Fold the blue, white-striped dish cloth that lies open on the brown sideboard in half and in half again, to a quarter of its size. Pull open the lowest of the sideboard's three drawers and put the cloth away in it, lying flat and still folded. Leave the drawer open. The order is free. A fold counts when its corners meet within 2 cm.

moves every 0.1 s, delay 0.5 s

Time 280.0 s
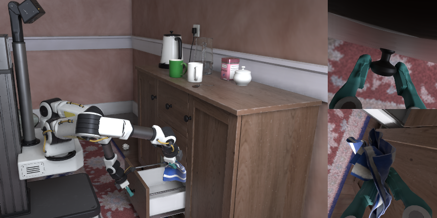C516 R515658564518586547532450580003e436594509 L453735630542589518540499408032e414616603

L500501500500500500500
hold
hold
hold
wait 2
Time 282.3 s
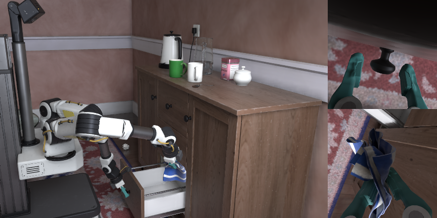C516 R515659564518586547532450580003e436594509 L449730629537592516540500408052e415609604

R483510545501491499500 L479475547
R482512550502489500500 L483472546500500501500
R481511551503489500500 L488470546500499502500
R481511550503489499500 L495467543499499503500
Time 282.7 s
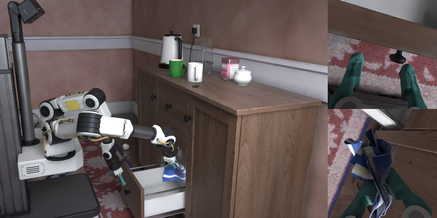C516 R512660570517586548528449581003e437593511 L441716643530594513540500408052e417594619

R481511550502489499500e515506517 L500464543498500503500
R481512550502489500500 L502463541498500504500
R482511550502490499500 L503463542499500504500
R482511549501490499500 L504463542499500503500
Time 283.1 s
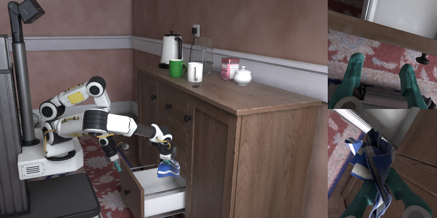C516 R506664588510585552517447583003e442593517 L435705659529595513540500408052e414582636

R481511549501489499500 L504462543499500503500
R481511549500488499500e515509532 L504462542499500503500
R481512548499489499500e513510533 L504464539498500503500
R481512548498489500500 L504471530498500503500
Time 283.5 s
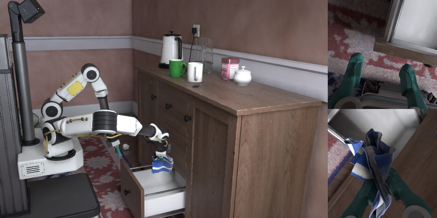C516 R498669608503583555504445583003e449597525 L435690675524596511540500409052e399569657

R481512549498488500500 L503480521
R481511549498488499500 L502490511499500501500
R481511548498489499500
R481511548498489499500
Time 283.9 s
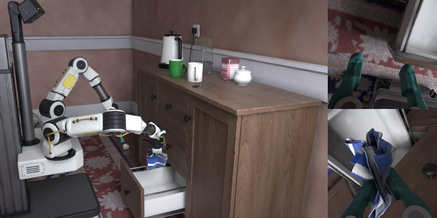C516 R490673628494584555491445583003e455601538 L437674693520598510541501409052e380564672

R482511546498489499500
R485509538498491499500
R489507526499493499500
R495503513
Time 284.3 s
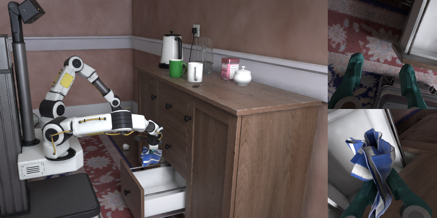C516 R482678648486585550477448582003e458606556 L437669699518598508540500409052e376564674

hold
hold
hold
hold
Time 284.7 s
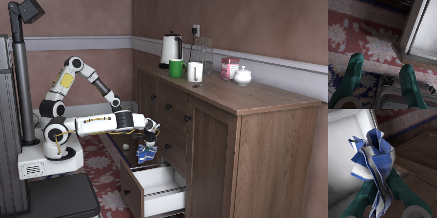C516 R475682664480587545465451580003e456611573 L437669699518598508540500409052e376564674

hold
hold
R502501499
hold
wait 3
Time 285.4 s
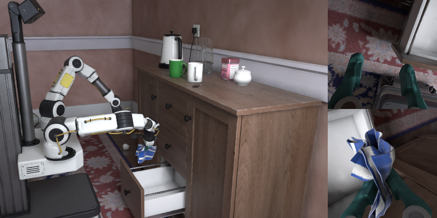C516 R475682665480587545465450579003e456612574 L437669698518598508540500409052e376564675

R500503500 L500503500
R500509500e499503501 L500509500e498506499
R500518500e499512501 L500518499e498515499
R500525500e500519501 L500526499e499521499
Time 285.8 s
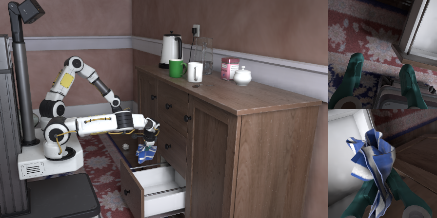C516 R476682665480587545465450579003e456612574 L437669698518598508540500409052e376564675

R500528500e500522501 L500528499e500522500
R500524500e500519500 L500524500e499520499
R499522499e500518499 L500522500e498519498
R499521499e500518499 L500521500e497519497
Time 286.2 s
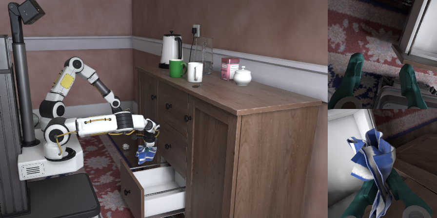C516 R476687665480587545465450579003e456615574 L437674698518598508540500409052e376568675

R500520500e500518499 L500521499e496519497
R500515500e500515499 L499516499e494516496
Re500507499 Le495508496
hold
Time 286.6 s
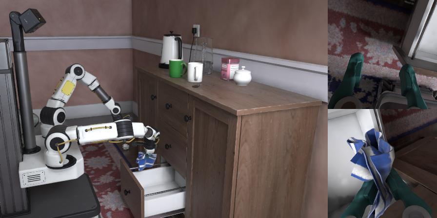C516 R476696665480587545465450579003e456624574 L437682699518598508540500409052e377577675

hold
hold
hold
hold
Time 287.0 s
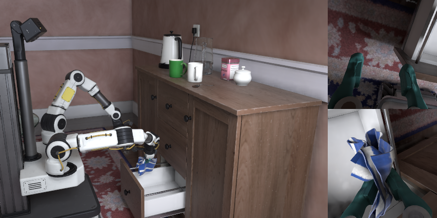C516 R476702665480587545465450579003e456631574 L437689698518598508540500409052e376584674

hold
hold
hold
hold
L500501500
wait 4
R500501500
R500503500
R500512500
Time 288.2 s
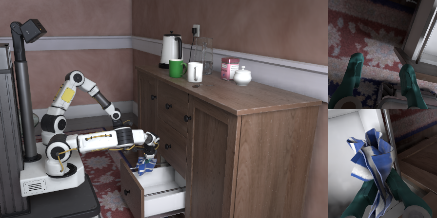C516 R476702665480587545465450579003e456631574 L437689698518598508540500409052e376584675

R501524501
R502537502
R502545502
R502548502
R503548499
R506544490
R511539479
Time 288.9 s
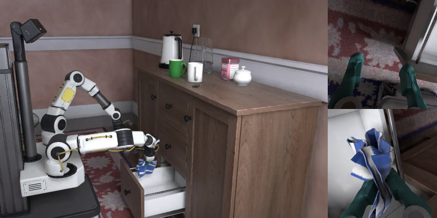C516 R476708665479587545465450579003e455637576 L437689698518598508540500409052e376584675

R514535470
R515533467
R515531466501500500500e499519481
R514529467502500500500
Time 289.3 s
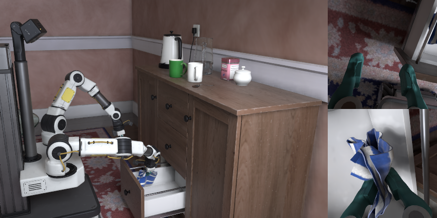C516 R477727665479587545465450579003e452650581 L437689698518598508540500409052e376584675

R511524474502500501500
R508517483502500501500
R505509492
hold
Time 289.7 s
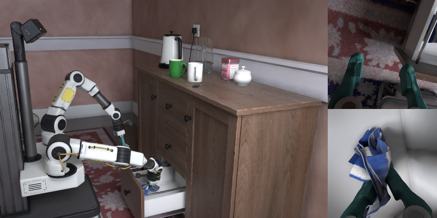C516 R482741653480587546465450579003e452659575 L437689698518598508540500409052e376584675

R501501500
hold
hold
hold
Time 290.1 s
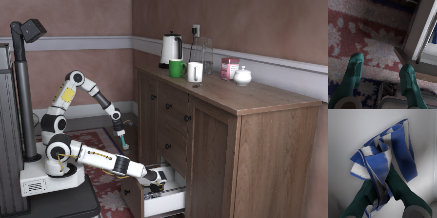C516 R486750644478585548466447578003e450665572 L437689698518598508540500409052e376584675

hold
hold
hold
hold
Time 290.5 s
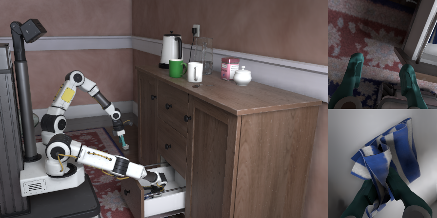C516 R486750643478585548466447578003e450665572 L437689698518598508540500409052e376584675

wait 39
R501501501500500500519
hold
hold
hold
hold
hold
hold
hold
hold
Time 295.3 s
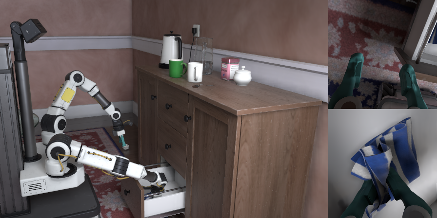C516 R487750643478585548466447578010e450665573 L437689698518598508540500409052e376584675

hold
R501501501
hold
R501501501
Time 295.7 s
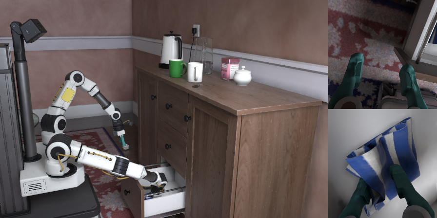C516 R487750643478585548466447578022e450665573 L437689698518598508540500409052e376584675

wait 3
R504494493498500498500
R507486486495500497500
R508473485491500496500
R505463490489500495500
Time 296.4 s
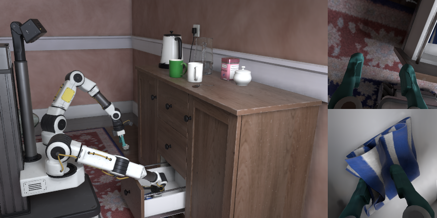C516 R487750644478585548466447578022e450665573 L437689698518598508540500409052e376584675

R500457499489500495500
R495455508490500496500e507454504
R492454514492500498500e502456508
R492454514494500498500e499455513
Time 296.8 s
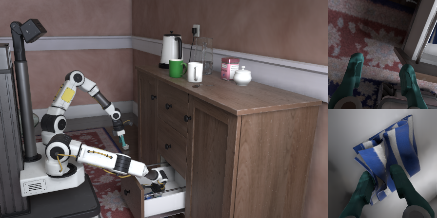C516 R489742639483590541464456582022e454658568 L437689698518598508540500409052e376584675

R491454514495500498500e495453515
R491453514496500499500e492456514
R492453513e489458512
R492455512498500500500
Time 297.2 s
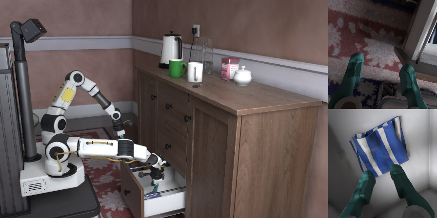C516 R488726641488595530462467586022e458639568 L437689698518598508540500409052e376584675

R494464510
R496475507e491480506
R498487504
hold
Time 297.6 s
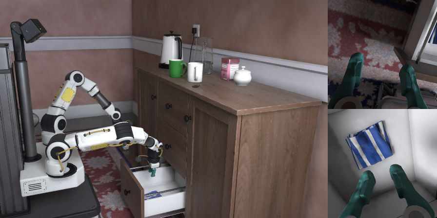C516 R484704647490596525462473588022e455622574 L437689698518598508540500409052e376584675

hold
hold
hold
hold
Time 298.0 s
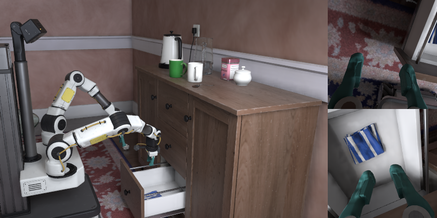C516 R482695650490597524461474589022e451613576 L437689698518598508540500409052e376584675

R499500499
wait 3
R494500496
R487498492
R480496487
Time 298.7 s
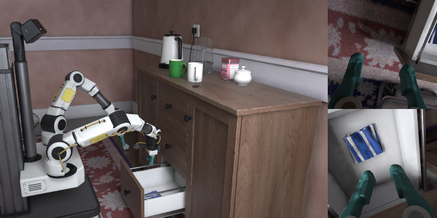C516 R482695650490597524461474589022e451613576 L437689698518598508540500409052e376584675

R475495484
R473495483500499500500
R473495483
R479496486
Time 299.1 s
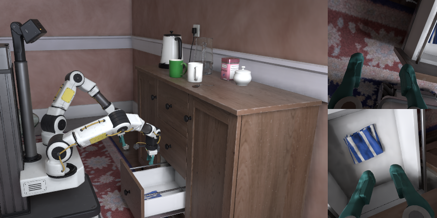C516 R481695649490597524461474588022e451611575 L437689698518598508540500409052e376584675

R484498490
R492500495500500501500
hold
hold
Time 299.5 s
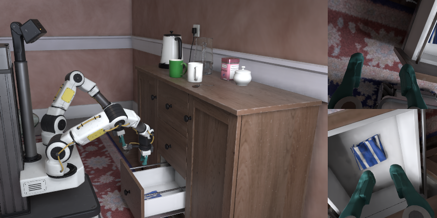C516 R470692642490597524461474588022e447601569 L437689698518598508540500409052e376584675

R500500500500500500540
R499500500500500500540
R499501500500500500540
R500501500500500500540
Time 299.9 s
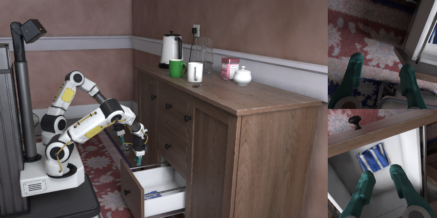C516 R466692639490597524461474588022e446598567 L437689698518598508540500409052e376584675

R500501500500500500534
hold
hold
hold
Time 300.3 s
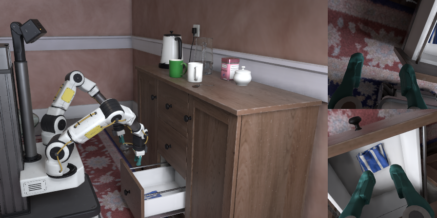C516 R465691639489597524461474588038e446598567 L437689698518598508540500409052e376584675

hold
hold
hold
hold
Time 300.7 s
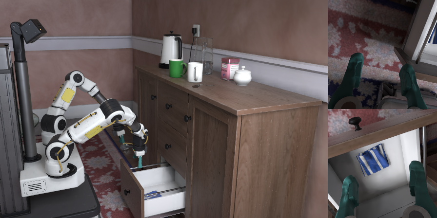C516 R465692639489597524461474588072e446598567 L437689698518598508540500409052e376584675

hold
hold
hold
hold
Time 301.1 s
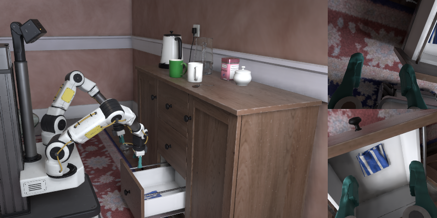C516 R465692639489597524461474588072e446598567 L437689698518598508540500409052e376584675

hold
hold
hold
hold
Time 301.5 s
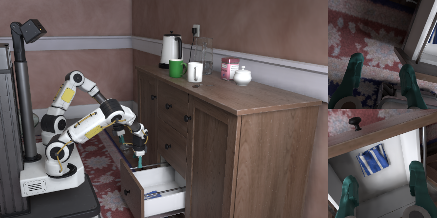C516 R465692639489597524461474588072e446598567 L437689698518598508540500409052e376584675

done
